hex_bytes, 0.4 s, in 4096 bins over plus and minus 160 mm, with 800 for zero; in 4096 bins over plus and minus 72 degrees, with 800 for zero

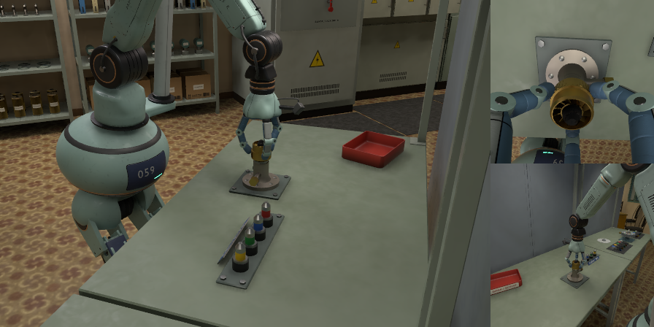R 40 444 1079, 0 100 0, -73 0 -69, 46, tips 0 -31 147, 27 15 147, -27 16 147. Base. Camera 546, 0 41 91, 100 0 0

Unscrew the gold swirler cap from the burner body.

7FF7FE7F97FF7FF31DCDE8009717176406FC6949B37026A2800800800
